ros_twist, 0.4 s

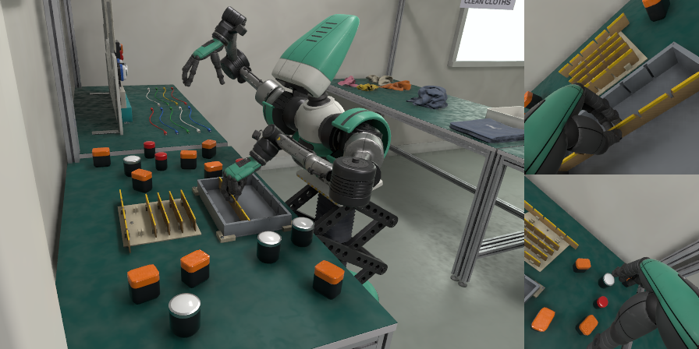R 424 -197 337, 0 0 -100, 100 0 0, 96, tips 15 -12 123, 21 106 124, 4 106 125, -13 107 122, -28 104 102. L 431 73 44, 7 -1 -100, -99 9 -7, 0, tips 15 -41 124, 24 -54 126, 6 -55 125, -10 -42 56, -22 -41 51. Camera 864 1050 590, -43 -81 -40, -89 45 5

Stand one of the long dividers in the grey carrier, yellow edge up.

right_twist: {linear: {x: 0.000, y: 0.000, z: 0.000}, angular: {x: 0.00, y: 0.00, z: 0.00}}
right_gripper: {position: 0.096}
right_thumb: {thumb_x: 0.000, thumb_y: 0.000, thumb_z: 0.000}
right_index: {index_x: 0.000, index_y: 0.000, index_z: 0.000}
right_middle: {middle_x: 0.000, middle_y: 0.000, middle_z: 0.000}
right_ring: {ring_x: 0.000, ring_y: 0.000, ring_z: 0.000}
right_little: {little_x: 0.000, little_y: 0.000, little_z: 0.000}
left_twist: {linear: {x: -0.001, y: 0.000, z: -0.002}, angular: {x: 0.00, y: 0.00, z: 0.00}}
left_gripper: {position: 0.004}
left_thumb: {thumb_x: -0.002, thumb_y: 0.022, thumb_z: 0.005}
left_index: {index_x: 0.002, index_y: -0.018, index_z: 0.004}
left_middle: {middle_x: 0.001, middle_y: -0.014, middle_z: 0.004}
left_ring: {ring_x: 0.000, ring_y: 0.000, ring_z: 0.000}
left_little: {little_x: 0.000, little_y: 0.000, little_z: 0.000}
